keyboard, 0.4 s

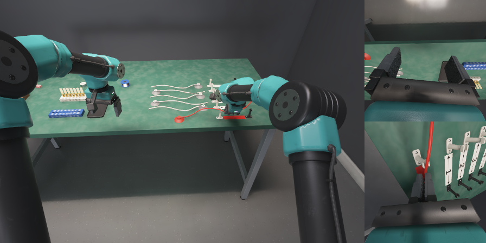R 224 602 760, -9 91 41, -2 -41 91, 4. L -306 500 634, 0 100 0, -99 0 15, 94. Camera 659, 0 66 75, 100 0 0

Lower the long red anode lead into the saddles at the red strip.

R> x4
